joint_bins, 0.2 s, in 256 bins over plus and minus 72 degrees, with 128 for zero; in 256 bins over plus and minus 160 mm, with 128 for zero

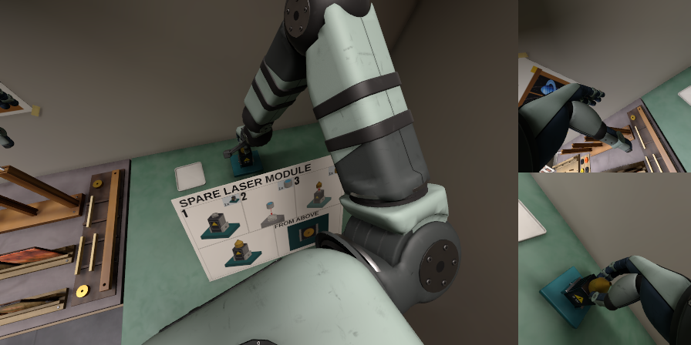R joints 129 4 11 117 17 23 10, 506 -191 111, -1 1 -100, 99 -14 -1, 23, tips 13 22 104, 20 57 105, 5 58 105, -8 36 47. L joints 168 -14 -21 103 -28 -28 11, 525 213 425, 0 0 -100, -100 0 0, 81, tips 13 10 103, 18 -89 104, 3 -89 105, -11 -90 102. Torso joints 768. Base. Head -29 60. Camera 113 -32 684, 43 -24 -87, -48 -88 0

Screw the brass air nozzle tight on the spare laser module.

125 117 138 121 156 110 175 26 128 129 128 128 127 128 128 127 128 128 128 128 128 128 128 128 128 128 128 255 128 128 128 128 128 128 128 128 128 128 128 128 128 128 128 128 128 128
